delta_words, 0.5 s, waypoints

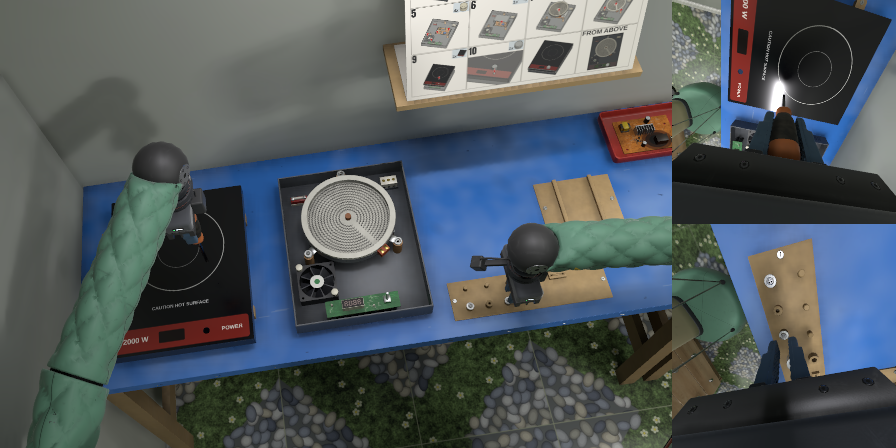R 290 1357 542, 0 100 0, -14 0 99, 14. L -322 1168 603, 0 100 0, -14 0 99, 29. Base. Camera 1415, -4 89 46, 100 5 0

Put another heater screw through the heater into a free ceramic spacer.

R down 29 L right 0 close 29 B500500500
